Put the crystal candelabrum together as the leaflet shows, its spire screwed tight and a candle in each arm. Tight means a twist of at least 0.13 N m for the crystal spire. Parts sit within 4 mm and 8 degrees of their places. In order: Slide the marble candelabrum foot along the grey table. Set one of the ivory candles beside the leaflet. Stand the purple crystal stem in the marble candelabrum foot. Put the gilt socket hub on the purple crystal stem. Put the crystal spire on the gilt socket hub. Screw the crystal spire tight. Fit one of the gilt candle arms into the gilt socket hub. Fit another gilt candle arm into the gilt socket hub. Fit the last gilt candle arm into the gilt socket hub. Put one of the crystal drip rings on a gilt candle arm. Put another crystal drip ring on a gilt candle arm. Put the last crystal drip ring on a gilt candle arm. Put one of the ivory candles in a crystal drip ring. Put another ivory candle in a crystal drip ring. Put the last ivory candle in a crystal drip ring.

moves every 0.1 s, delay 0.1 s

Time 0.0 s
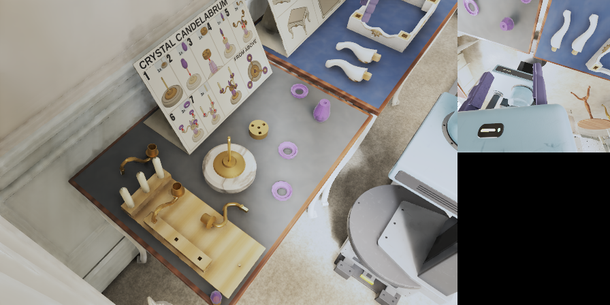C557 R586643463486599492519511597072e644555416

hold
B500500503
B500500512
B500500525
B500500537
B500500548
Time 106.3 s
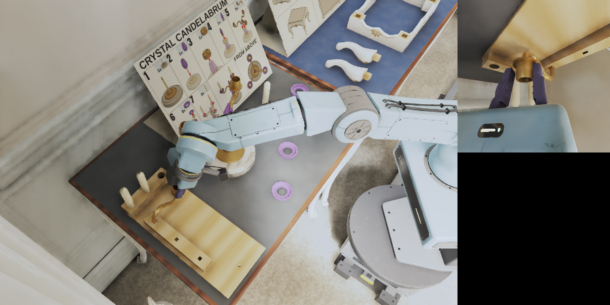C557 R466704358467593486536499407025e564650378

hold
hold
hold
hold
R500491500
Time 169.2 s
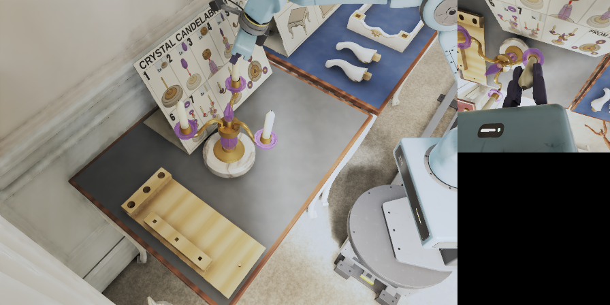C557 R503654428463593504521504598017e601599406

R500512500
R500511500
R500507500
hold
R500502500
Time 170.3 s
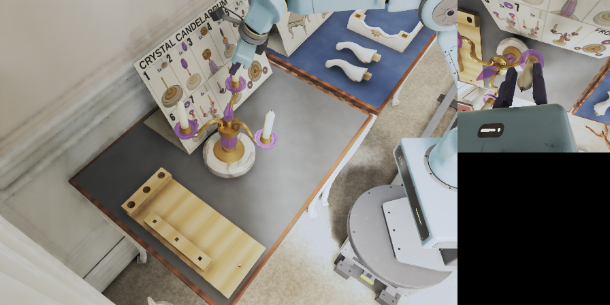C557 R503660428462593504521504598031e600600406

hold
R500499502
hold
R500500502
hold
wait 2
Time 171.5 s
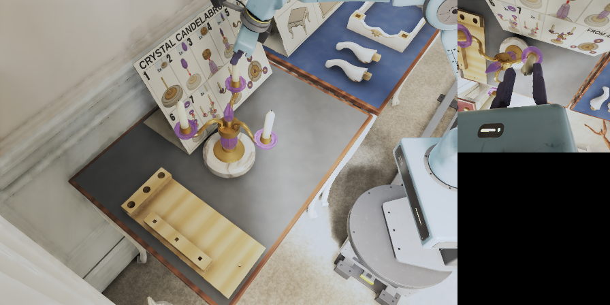C557 R504649428462593505522504598031e602598405

R539463491502501498540
R544468490502501497500
R538477491
R528485494501501498500
R520489496
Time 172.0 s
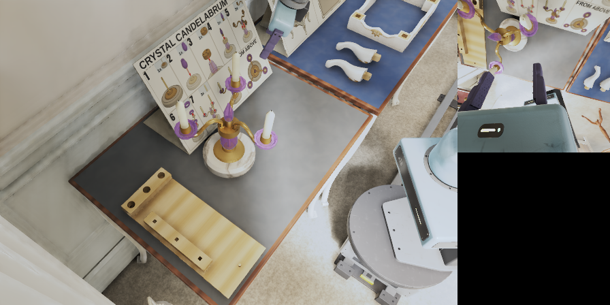C557 R525632423466594508523500597072e622586399

R509495498
hold
hold
hold
hold
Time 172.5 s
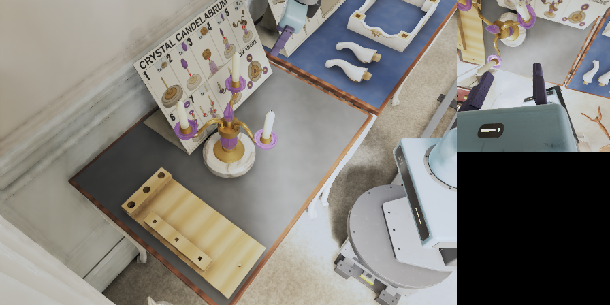C557 R527630422466594508523500597072e624585398

hold
hold
hold
hold
hold
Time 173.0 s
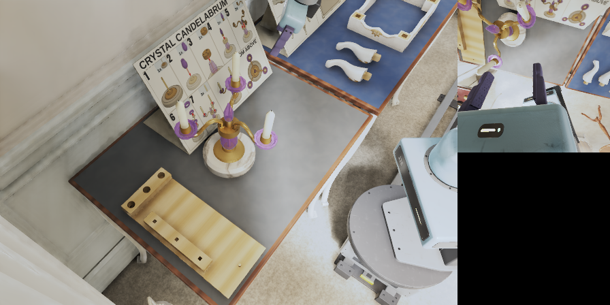C557 R527630422466594508523500597072e624585398

hold
hold
hold
hold
hold
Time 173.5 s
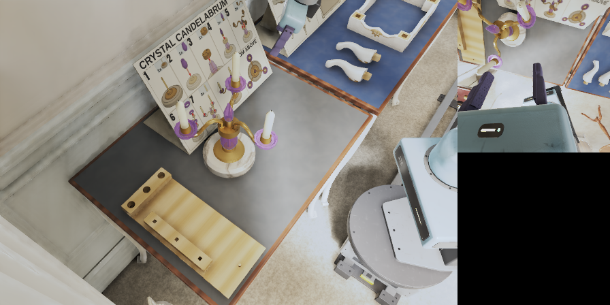C557 R527630422466594508523500597072e624585398

done
